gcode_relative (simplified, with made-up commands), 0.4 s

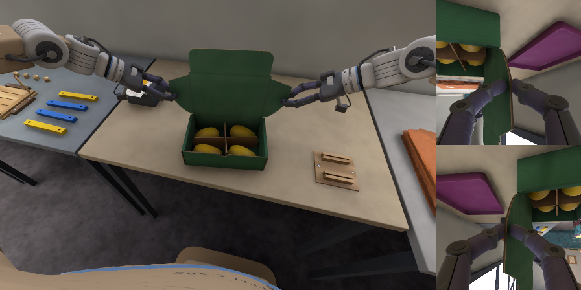R 584 -80 158, 16 77 -62, -98 21 0, 2, tips 0 -10 146, 0 8 147. L 536 259 156, 37 -70 -61, 88 47 0, 1, tips 0 8 147, 0 -9 147. Base. Head 13 52. Camera 100 18 526, 59 13 -80, 22 -97 0

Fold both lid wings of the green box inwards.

T1 G91 G1 X0.2 Y0.9 Z-0.6 A0.0 B0.0 C0.0 S0.0
T1 M100 (thumb) 0.0 17.2 -9.8
T1 M100 (index) 0.0 -25.1 -16.8
T2 G91 G1 X0.5 Y-0.9 Z0.6 A0.0 B0.0 C0.0 S0.0
T2 M100 (thumb) 0.0 -14.1 -8.5
T2 M100 (index) 0.0 20.4 -12.8
